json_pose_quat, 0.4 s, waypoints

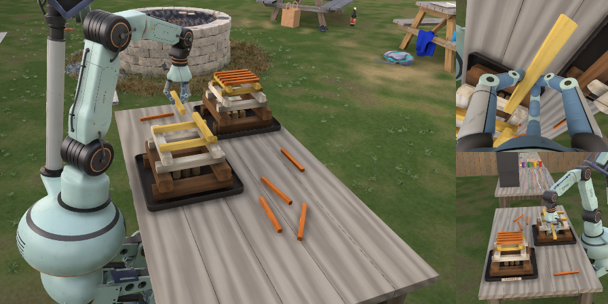R 388 171 181, -6 3 -100, 96 -28 -7, 15, tips 0 -22 146, 6 11 142, -6 11 142. Base. Camera -228 -1050 763, 49 70 -52, 82 -57 2
{"arm": {"position": [0.388, 0.171, 0.181], "rotation": [0.029, -0.799, -0.601, 0.017], "gripper": 0.015, "thumb": [0.000, -0.022, 0.146], "index": [0.006, 0.011, 0.142], "middle": [-0.006, 0.011, 0.142]}, "base": [0.000, 0.000, 0.000]}

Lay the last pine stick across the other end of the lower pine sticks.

{"arm": {"position": [0.332, 0.096, 0.222], "rotation": [0.028, -0.801, -0.598, 0.020], "gripper": 0.000, "thumb": [0.000, -0.008, 0.140], "index": [0.003, 0.002, 0.138], "middle": [-0.003, 0.002, 0.138]}}
